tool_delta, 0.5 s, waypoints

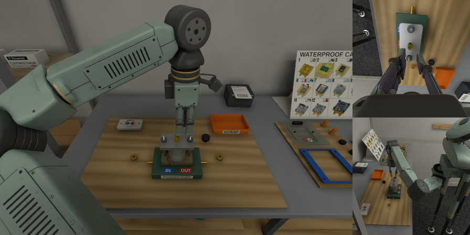R 20 312 349, 0 100 1, -6 -1 100, 24. Base. Head 0 39. Camera 1357, 0 63 78, 100 0 0

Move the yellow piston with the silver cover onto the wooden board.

R518498496501501507500 B500500500
